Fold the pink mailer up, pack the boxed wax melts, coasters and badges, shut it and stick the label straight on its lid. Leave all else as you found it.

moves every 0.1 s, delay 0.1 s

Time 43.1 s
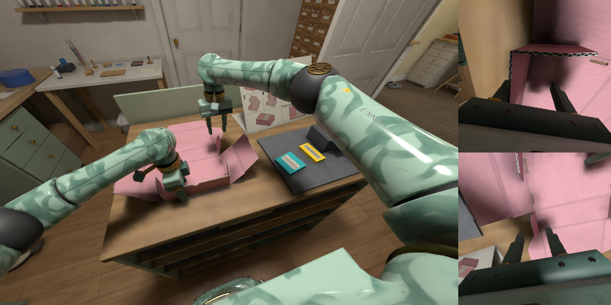C547 R489601371502600493404500471044e537540324 L462619318512599496474507596067e403571270 E482547

R498530503
R497512502500500500464
R496503501
R499502502
R499502502
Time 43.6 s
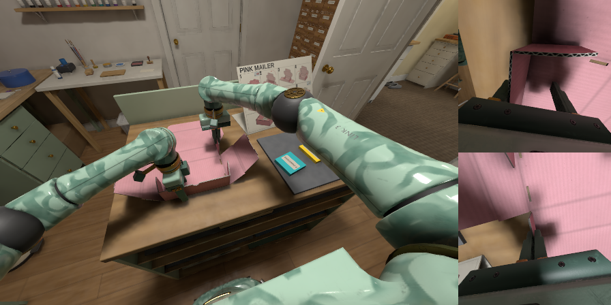C547 R488611371502600493404500471002e534544323 L462619318512599496474507596067e403571270 E482547

hold
hold
R500498501505500501506
R501494499510500503500e534481510
R504491493514500504500
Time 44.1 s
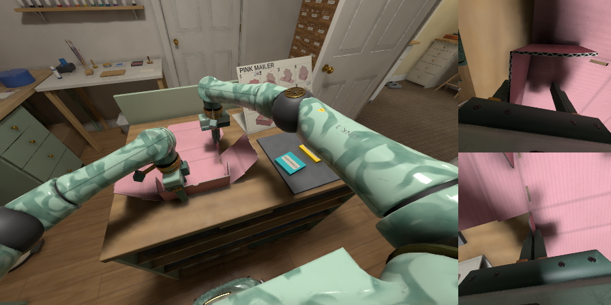C547 R487610371501600499404501472002e541541325 L462619318512599496474507596067e403571270 E482547

R506490486515500505500
R507491481517500505500
R507494478518500506506
R506499477518499506500
R506504477518499505500 L499513500
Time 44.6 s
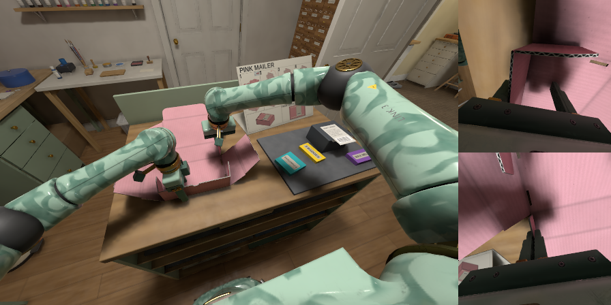C547 R490606362491594532404500473003e561530326 L462619318512599496475507596067e403571270 E482547

R506508478518499505500
R505512481518499505500
R504514484517499504500
R503515487516499504500
R502514491514499504500
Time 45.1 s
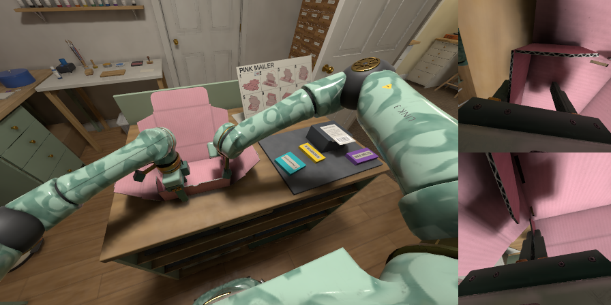C547 R493609353482575564404500473003e565535326 L462619318512599496475507596067e403571270 E482547

R501513495512499503500
R499512500507499502500e501522499
R498512504e503518499
Re502511499
hold
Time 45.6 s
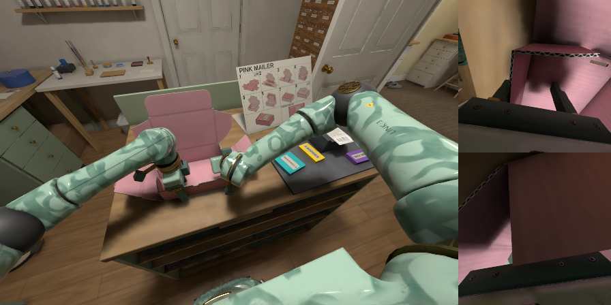C546 R493612351479563574404500473003e566543326 L462619318512599496475507596068e403571270 E482547

hold
R498508504
R498508504499500499490 L499509500
R498510504 L500489496
R498512504 L501464494496498499460
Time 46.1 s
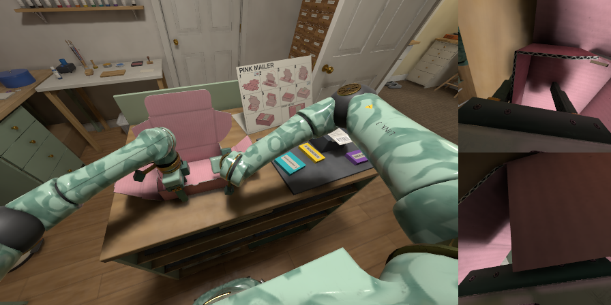C547 R493612351479563574404500472002e566543326 L462618317512599494475508596069e402570270 E482547

L498445498497492498460
L492441503496484496460
L479445512493471494472
L467453517491461492500e477469490
L455464516491457492500e472480480
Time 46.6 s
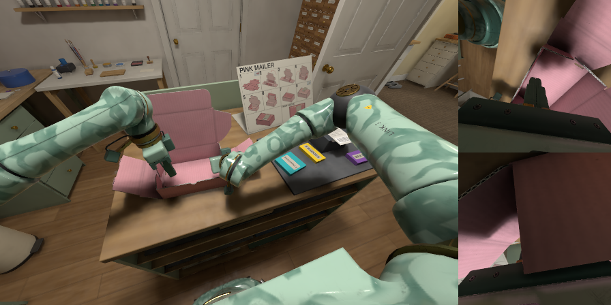C547 R493612351479563575404500473002e566544326 L454590319523597493440520578000e393550270 E482547

L448475511492456492500e469485473
L443487505492456492500
L440497500491456492500
L439506496491456492500
L442513493492458492500
